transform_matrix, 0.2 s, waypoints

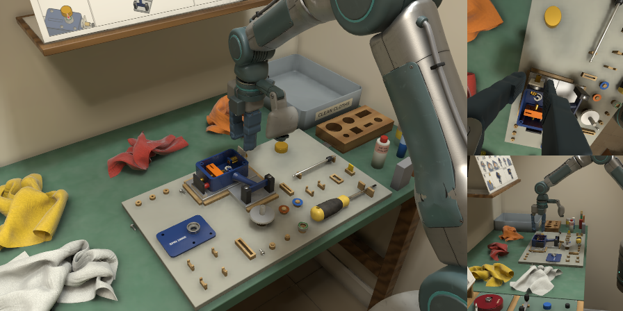R 612 -145 98, 0 0 -100, -99 11 0, 35. Base. Camera 13 436 695, 59 -53 -60, -66 -75 0
matrix: -0.115 -0.993 0.002 0.612 -0.993 0.115 0.001 -0.145 -0.001 -0.002 -1.000 0.098; gripper: 0.035
base: 0.000 0.000 0.000

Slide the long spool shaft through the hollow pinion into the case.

matrix: -0.115 -0.993 -0.012 0.606 -0.993 0.115 0.002 -0.153 -0.001 0.012 -1.000 0.098; gripper: 0.030
